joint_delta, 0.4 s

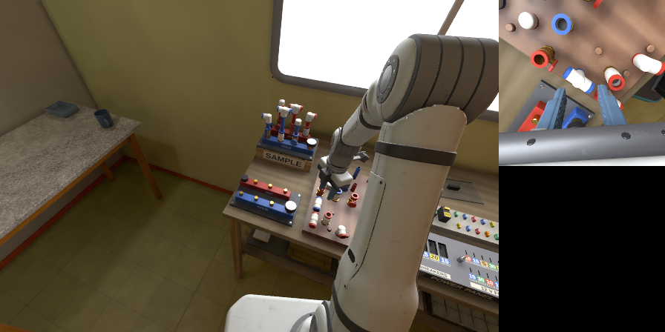R joints 9 28 118 1 35 56, 512 -74 112, -1 1 -100, -91 -41 0, 39. Torso joints 574. Base. Camera 4 156 743, 69 5 -72, 8 -100 0

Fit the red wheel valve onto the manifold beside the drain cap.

R601554409496540056500 B500500500
